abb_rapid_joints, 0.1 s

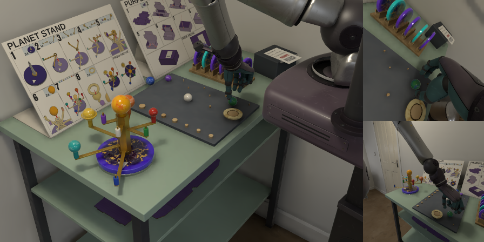R joints -33 70 -41 114 20 4 73, 451 -126 62, 0 1 -100, 24 -97 -1, 41, tips 14 19 125, 24 74 125, 6 75 125, -9 40 66, -22 39 60. Torso joints 863. Base. Camera -308 833 764, 60 -57 -56, -69 -72 0
MoveAbsJ [-33.3,70.2,-40.7,113.8,19.7,3.7,72.9], vmax, fine, tool0;
g_MoveTo 40.7;
Set_thumb [14.5,18.6,124.8];
Set_index [24.1,74.0,125.1];
Set_middle [6.1,74.7,125.1];
Set_ring [-9.4,40.2,65.7];
Set_little [-21.6,38.9,59.7];
Set_torso [863.2];
Set_base [0.0,0.0,0.0];

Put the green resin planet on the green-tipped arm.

MoveAbsJ [-33.2,70.9,-40.5,113.4,20.0,3.5,73.1], vmax, fine, tool0;
g_MoveTo 40.6;
Set_thumb [14.6,18.7,124.8];
Set_middle [6.1,75.2,125.3];
Set_ring [-9.5,40.3,65.8];
Set_little [-20.7,39.1,60.0];
Set_base [0.0,-0.1,0.0];
